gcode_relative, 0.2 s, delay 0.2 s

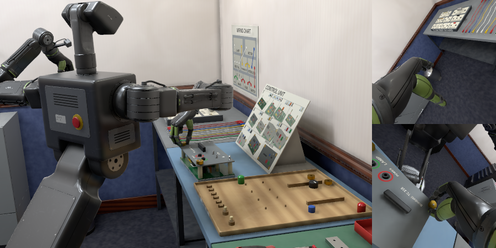R 448 -19 83, 0 -1 -100, -91 42 0, 18, tips 15 30 124, 23 62 125, 7 64 125, -10 40 63, -21 39 57. L 300 501 321, -1 0 -100, -94 -35 1, 96, tips 15 12 123, 21 -106 124, 4 -106 125, -13 -107 122, -28 -104 102. Base. Camera -821 -1066 579, 75 61 -25, 62 -78 -5

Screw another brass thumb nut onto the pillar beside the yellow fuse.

T1 G91 G1 X-0.8 Y0.2 Z-1.0 A0.0 B-0.1 C-18.6 S2.6
T1 M100 (thumb) 0.0 2.0 -0.4
T1 M100 (ring) 0.1 -0.1 -1.6
T1 M100 (little) -0.7 0.0 -1.1
